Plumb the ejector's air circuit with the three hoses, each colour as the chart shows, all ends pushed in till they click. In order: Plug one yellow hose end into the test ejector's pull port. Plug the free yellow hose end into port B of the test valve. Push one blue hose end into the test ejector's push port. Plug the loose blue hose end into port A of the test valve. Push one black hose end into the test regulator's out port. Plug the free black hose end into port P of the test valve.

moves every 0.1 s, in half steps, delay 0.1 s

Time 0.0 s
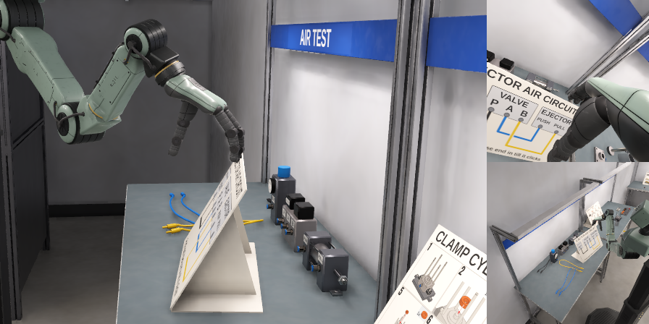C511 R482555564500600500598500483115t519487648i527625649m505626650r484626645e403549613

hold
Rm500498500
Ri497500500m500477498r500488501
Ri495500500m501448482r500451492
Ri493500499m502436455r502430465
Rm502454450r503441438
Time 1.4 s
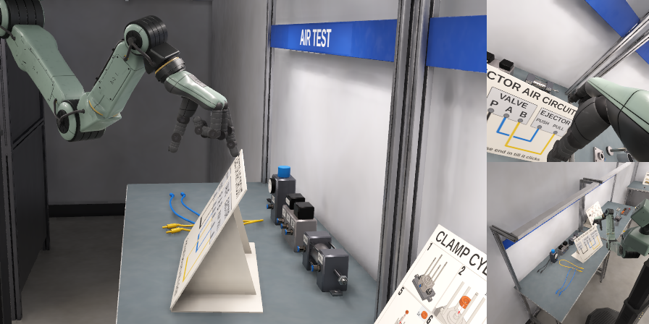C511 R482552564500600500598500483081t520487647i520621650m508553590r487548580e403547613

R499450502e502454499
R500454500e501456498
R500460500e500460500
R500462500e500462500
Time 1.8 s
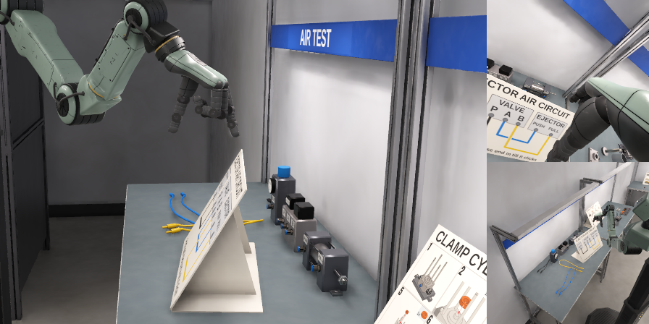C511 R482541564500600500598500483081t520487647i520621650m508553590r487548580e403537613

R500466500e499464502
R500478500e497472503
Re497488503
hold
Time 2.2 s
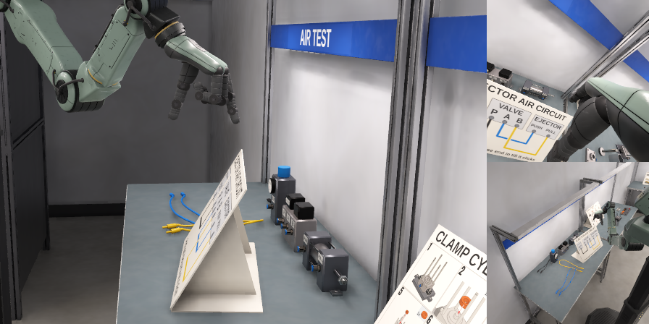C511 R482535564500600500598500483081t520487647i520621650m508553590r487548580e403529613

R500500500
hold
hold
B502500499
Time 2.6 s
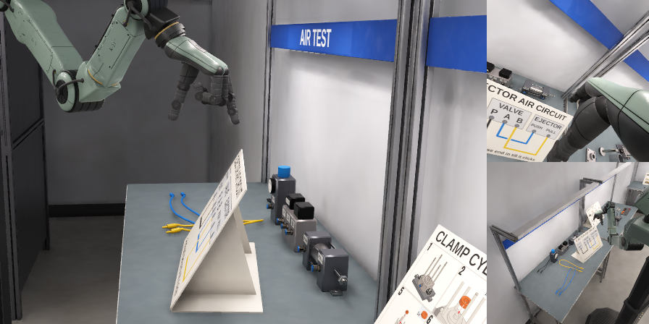C511 R482535564500600500598500483081t520487647i520621650m508553590r487548580e403529613

B510500494
B522500487
B533499481
B543499475
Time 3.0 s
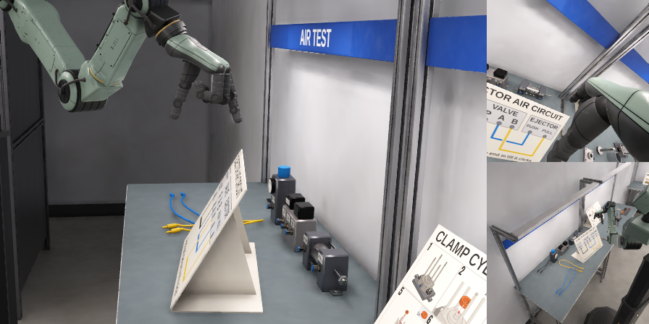C511 R484534559501600500598499480081t520487647i520621650m508553590r487548580e406529611

R507504496 B550499472
B553499470
B554498468
R496498499 B553498469
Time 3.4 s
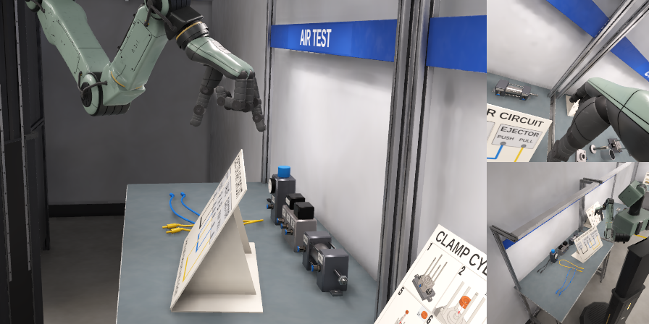C511 R496535540500600500596500471081t520487647i520621650m508553590r487548580e421529600

B548499474
B540499479
B531499482
R495496506 B520500488
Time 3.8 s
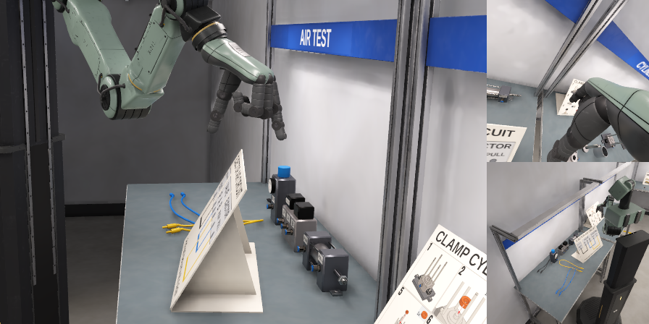C511 R505536522500600500593500464081t520487647i520621650m508553590r487548580e435529587

B508500496
hold
hold
hold
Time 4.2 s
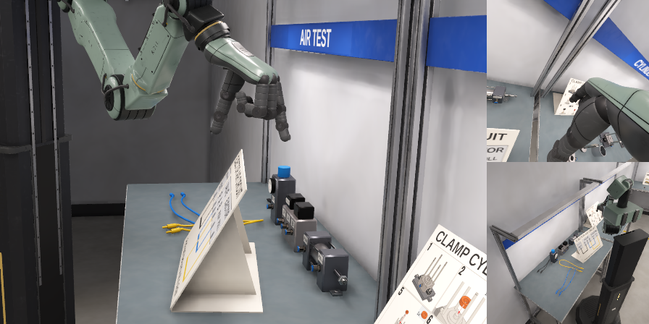C511 R505535520500600500593500463081t520487647i520621650m508553590r487548580e438529584

hold
hold
hold
hold
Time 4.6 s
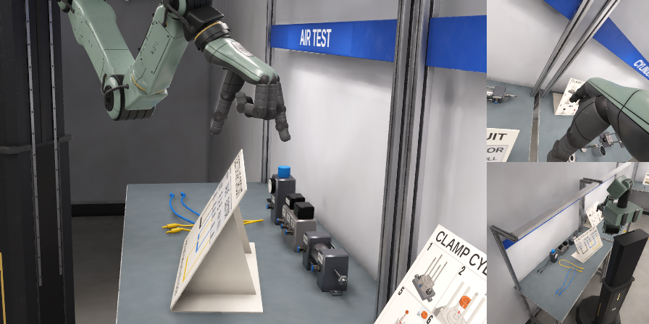C511 R506535519500600500593500463081t520487647i520621650m508553590r487548580e438529584

hold
hold
R493510517498494500500t500502500i500499500
R483522539498486500500t500505501i500496500
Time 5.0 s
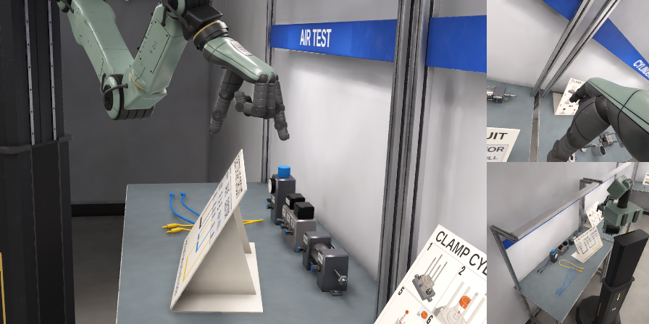C511 R505535520500600500593500463080t520487648i520621650m508553590r487548580e438529584

R473532562496478500500t500508501i500493500
R466538576494472498500t500509501i500494499
R462544583496468498500t500510500
R461548587496468498500t500510500i500495499
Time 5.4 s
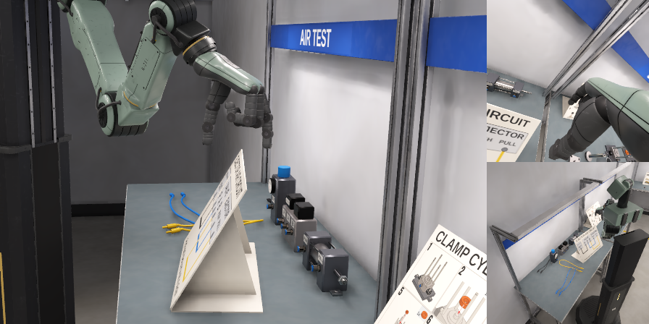C511 R499543534502600495598497480065t520497649i520610651m508553590r487548580e433540592

R463550587496468498500t500511500i500493500
R463550587496466498500t500510499i500491496
R463550587498466498500t500510493i500490490
R463550587498468498500t501511485i501490485
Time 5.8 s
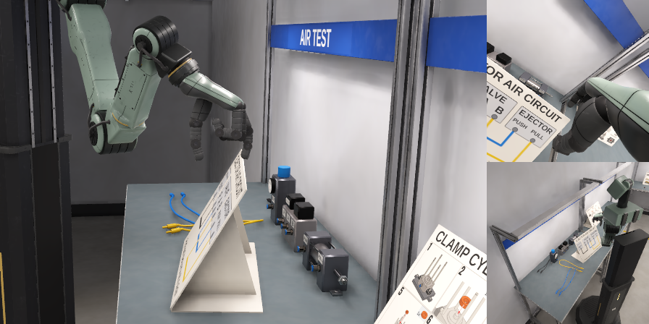C511 R491553553506599492600495505047t520510648i520600648m508553590r487548580e424553604

R465550588498468498500t502510483i502491485
R467552588498466498500i502491490
R469554588498466498500t501505494i501491496
R469554586498466498500t500507497i501490499
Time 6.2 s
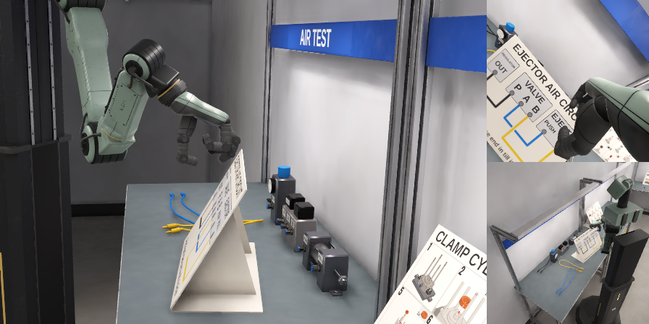C511 R483565572510599490595493530029t522522631i522587631m508553590r487548580e415562619

R471556586500466498500t500510499i501495500
R475556586500466498500t500508499i500496500
R477558587500466498500t500503500i500498500
R479558587500464498500
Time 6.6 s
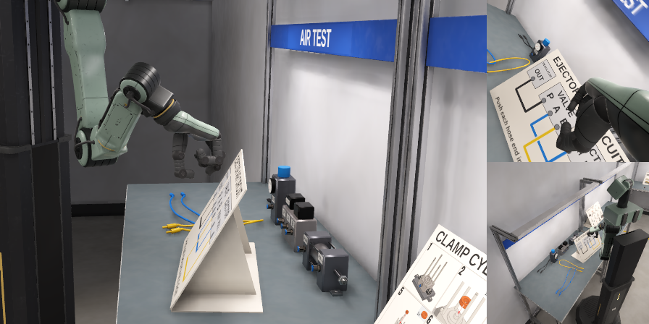C511 R477577591515599492584492553015t522532629i523580631m508553590r487548580e407568634

R480558585500464498500t500501500
R480558585500464498500t501500500
R482556585500464498500t501502499i501496499m500500499r500500499
R482556583502464500500t500501500i500499500m500499500r499500500
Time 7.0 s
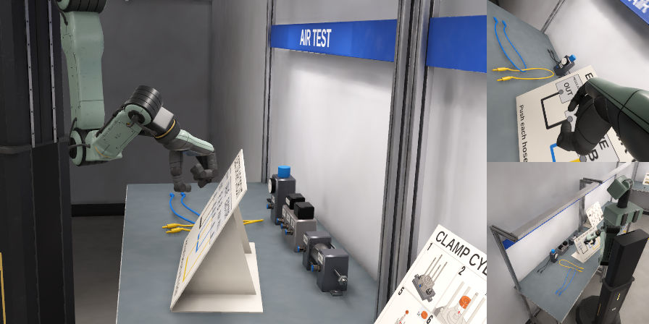C511 R473590611518598495566491574014t522533629i523578631m508553589r487548580e399570647

R482554579502464502500t500502499i500498499m500499500r499500500
R482552577502464500500t500501500i500502500m500500501r500500501
R482550577502464500500
R482548575502464502500
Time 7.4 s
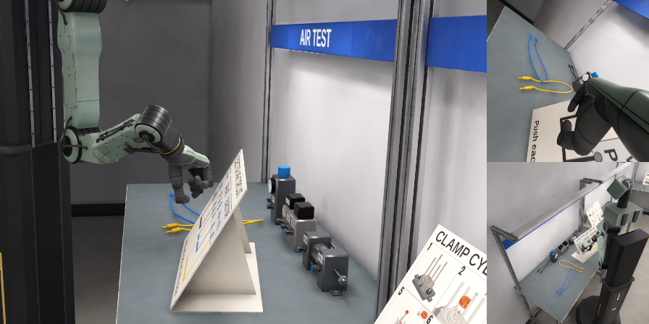C511 R469602629518598501543491590011t522535628i524577630m508552590r486548580e392570656

R483546571502464502500
R483546571502464502500
R483544569502464504500
R483544567502464504500
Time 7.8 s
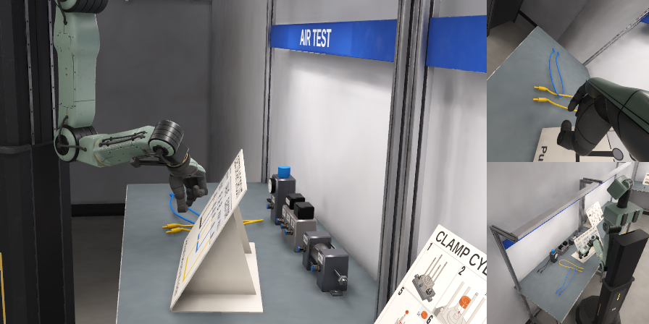C511 R465612645516599505517492598012t522535628i524578630m508552590r487548580e386570659

R483540563502466504500
R486536557502470502500
R491528543502478502500
R494518528502484502500
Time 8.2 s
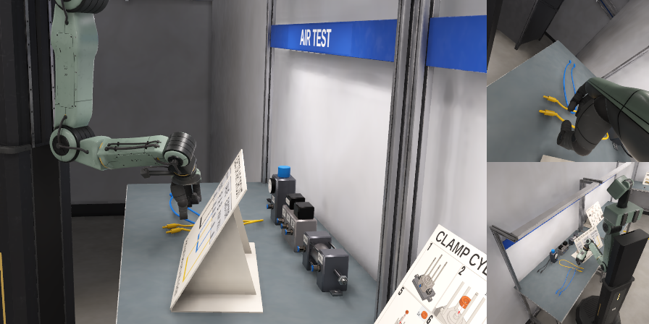C511 R461621659511599509492492599012t522535628i524578630m508552590r487548580e384570658

R497508514
hold
hold
R500500498500500500500
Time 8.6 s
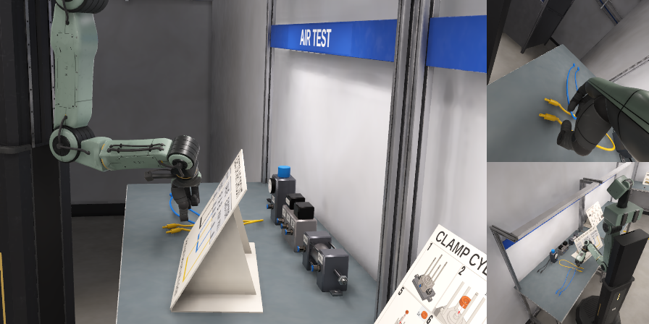C511 R461623662510599510487491599012t522535628i524578630m508552590r487548580e384570657

hold
R502500500
hold
hold
R492514499500498502500
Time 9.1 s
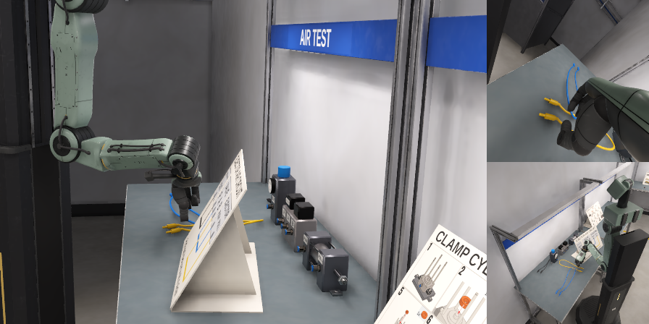C511 R461623662510599510487491599012t522535628i524578630m508552590r487548580e384570657

R484528499
R482534501500498502500
R484534501500498502500
R488530499500498502500
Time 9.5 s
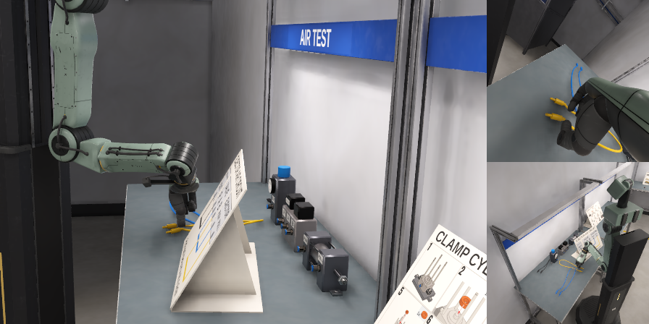C511 R458628662508599510486491599012t522535628i524578630m508552590r487548580e383570657

R494528500
R498524500
R500520500
R500512500
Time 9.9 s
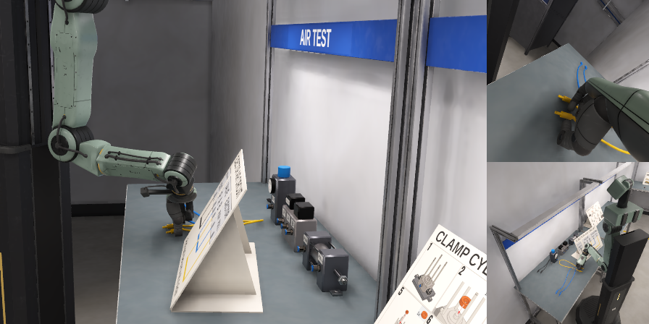C511 R457635661507599510485491598012t522535628i524578630m508552590r487548580e383570658

Ri499501501
hold
Rt500499502
hold
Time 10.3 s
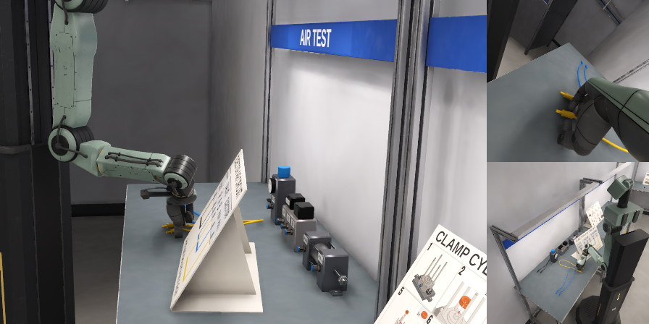C511 R457635661507599510485491599011t522536627i523578630m508552590r487548580e383570657

Rt500498503
hold
Rt500498503
hold
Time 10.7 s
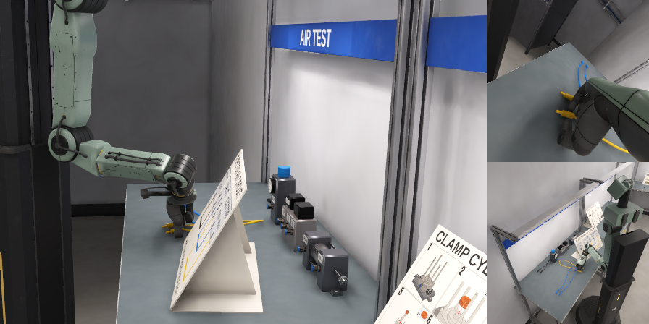C511 R457635661507599509485492599011t522535627i523578630m508552590r487548580e383570658

Rt500497503
Rt500497504
hold
R500506502
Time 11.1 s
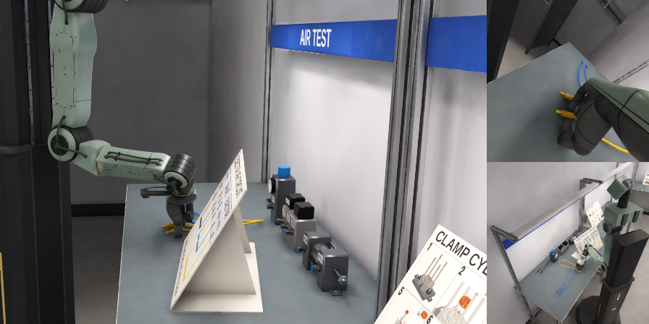C511 R457635661507599509485492599011t522535628i523578631m508552590r487548580e383570658

R500502500502498502500
R500502500t500502501i501496500
Rt500504500i501495500
Rt500504499i501495500
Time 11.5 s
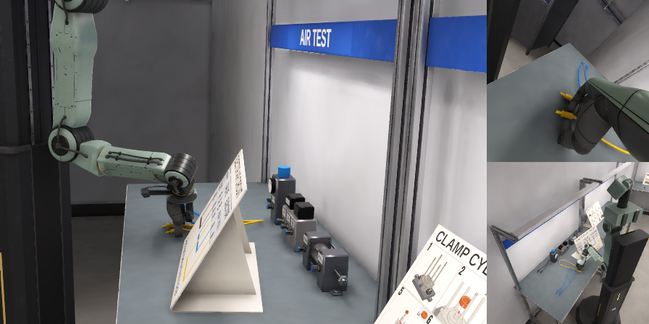C511 R457635661506599509484492598010t522535629i523578631m508552590r487548580e383570657

Ri500495500
Ri500495500
Rt500501500i500495500
Rt500502501i500498500
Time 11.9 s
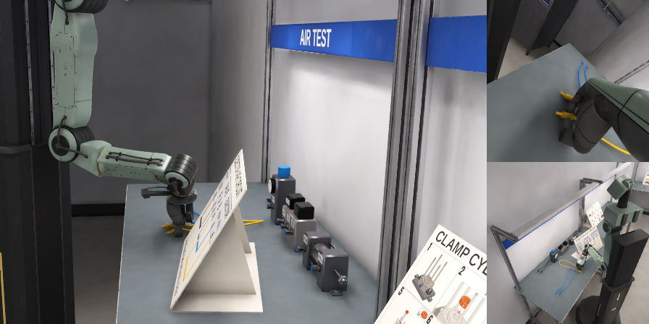C511 R457635661506599510484491598003t522540628i524571631m508552590r487548580e384570657

Rt501503498i501495497m500500499r500500499
Rt502511494i503488493m500500496r500500496
Rt503519489i504481487
R500492500t503520489i504481488m500500496r500500496
